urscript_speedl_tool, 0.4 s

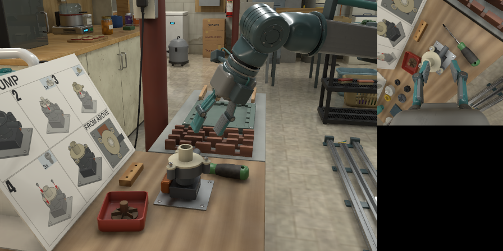R 41 261 695, -41 89 18, 84 30 45, 48. Base. Camera 407, 0 35 94, 100 0 0

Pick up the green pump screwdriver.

speedl(in_tool([-0.030, 0.124, 0.040, 0.45, 0.72, -0.67]), a=5)
rq_move(128)
set_base([0.000, 0.000, 0.000])
